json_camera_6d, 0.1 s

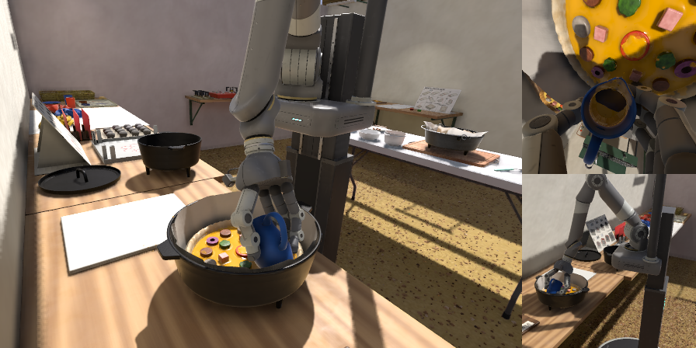R 16 133 560, 10 98 -14, 63 5 77, 68, tips 0 -47 176, 30 29 178, 0 44 178, -30 34 178. Base. Camera 439, 5 -93 -35
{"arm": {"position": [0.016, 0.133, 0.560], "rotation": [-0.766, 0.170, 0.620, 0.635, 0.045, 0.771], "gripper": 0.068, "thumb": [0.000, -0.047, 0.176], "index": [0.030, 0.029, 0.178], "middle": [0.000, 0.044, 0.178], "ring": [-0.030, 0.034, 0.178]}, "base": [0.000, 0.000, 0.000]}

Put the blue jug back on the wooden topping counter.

{"arm": {"position": [0.017, 0.133, 0.558], "rotation": [-0.785, 0.061, 0.616, 0.618, 0.010, 0.786], "gripper": 0.053, "thumb": [0.000, -0.028, 0.173], "index": [0.030, 0.019, 0.175], "middle": [0.000, 0.034, 0.177], "ring": [-0.030, 0.024, 0.176]}, "base": [0.000, 0.000, 0.000]}
